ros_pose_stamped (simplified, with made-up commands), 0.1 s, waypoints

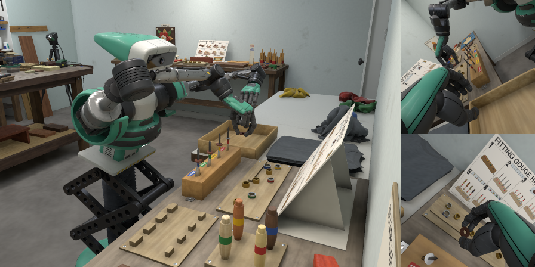R 513 40 150, 1 1 -100, 100 10 1, 17, tips 15 31 124, 24 63 125, 6 63 125, -10 41 61, -21 40 55. L 427 291 150, 3 -34 -94, -8 94 -34, 34, tips 15 -22 125, 21 -71 125, 4 -71 126, -12 -72 122, -27 -74 109. Base. Camera 901 -1038 524, -43 84 -32, 89 45 0
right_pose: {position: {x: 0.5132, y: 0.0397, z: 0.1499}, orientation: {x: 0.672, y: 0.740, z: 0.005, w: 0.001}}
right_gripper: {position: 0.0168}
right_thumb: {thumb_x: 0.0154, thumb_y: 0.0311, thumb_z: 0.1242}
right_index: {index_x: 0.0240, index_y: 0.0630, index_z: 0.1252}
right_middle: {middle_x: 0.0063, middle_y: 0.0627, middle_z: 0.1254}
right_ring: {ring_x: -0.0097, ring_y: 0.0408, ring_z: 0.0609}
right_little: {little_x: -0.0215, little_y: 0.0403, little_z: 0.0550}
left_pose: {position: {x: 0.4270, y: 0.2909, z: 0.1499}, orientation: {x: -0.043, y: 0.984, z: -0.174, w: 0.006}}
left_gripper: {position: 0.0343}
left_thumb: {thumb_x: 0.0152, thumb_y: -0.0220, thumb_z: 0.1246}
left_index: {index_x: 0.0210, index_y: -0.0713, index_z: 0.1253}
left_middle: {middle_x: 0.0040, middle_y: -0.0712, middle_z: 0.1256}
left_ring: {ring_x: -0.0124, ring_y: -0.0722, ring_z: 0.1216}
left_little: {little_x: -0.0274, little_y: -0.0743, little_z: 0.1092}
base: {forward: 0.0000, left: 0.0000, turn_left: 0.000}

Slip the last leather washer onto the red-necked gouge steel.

right_pose: {position: {x: 0.4646, y: 0.0615, z: 0.1859}, orientation: {x: 0.660, y: 0.751, z: 0.000, w: 0.001}}
right_gripper: {position: 0.0021}
right_thumb: {thumb_x: 0.0152, thumb_y: 0.0356, thumb_z: 0.1229}
right_index: {index_x: 0.0235, index_y: 0.0623, index_z: 0.1253}
right_middle: {middle_x: 0.0063, middle_y: 0.0608, middle_z: 0.1248}
right_ring: {ring_x: -0.0098, ring_y: 0.0400, ring_z: 0.0622}
right_little: {little_x: -0.0212, little_y: 0.0403, little_z: 0.0553}
left_pose: {position: {x: 0.4274, y: 0.2909, z: 0.1498}, orientation: {x: -0.045, y: 0.984, z: -0.173, w: 0.007}}
left_gripper: {position: 0.0342}
left_thumb: {thumb_x: 0.0148, thumb_y: -0.0224, thumb_z: 0.1250}
left_index: {index_x: 0.0210, index_y: -0.0717, index_z: 0.1254}
left_middle: {middle_x: 0.0041, middle_y: -0.0714, middle_z: 0.1256}
left_little: {little_x: -0.0274, little_y: -0.0755, little_z: 0.1092}
base: {forward: 0.0001, left: -0.0001, turn_left: 0.001}
